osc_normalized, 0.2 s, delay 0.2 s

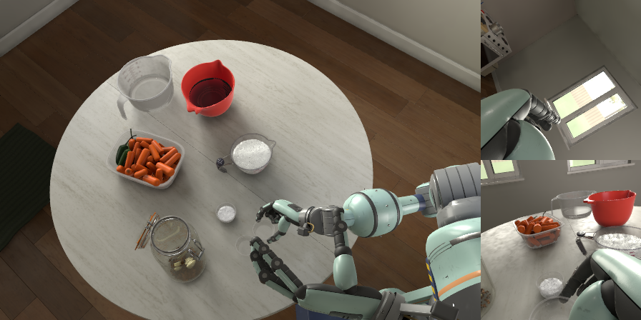R 444 -312 99, 59 25 -76, 41 -91 2, 35, tips 15 11 125, 15 78 125, 6 44 65, -10 42 58. L 404 -66 731, 31 -95 6, -95 -31 3, 96, tips 15 12 123, 21 -106 124, 4 -106 125, -13 -107 122. Camera 454 151 1324, 4 -49 -87, -100 3 -6

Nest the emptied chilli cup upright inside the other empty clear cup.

[0.000, 0.000, 0.000, 0.000, 0.000, 0.000, 0.58, 0.000, 0.000, 0.000, 0.000, 0.000, 0.000, 0.000, 0.000, 0.000, 0.000, 0.000, 0.000, 0.000, 0.000, 0.000, 0.000, 0.000, 0.000, -1.00, 0.000, 0.000, 0.000, 0.000, 0.000, 0.000, 0.000, 0.000, 0.000, 0.000, 0.000, 0.000]
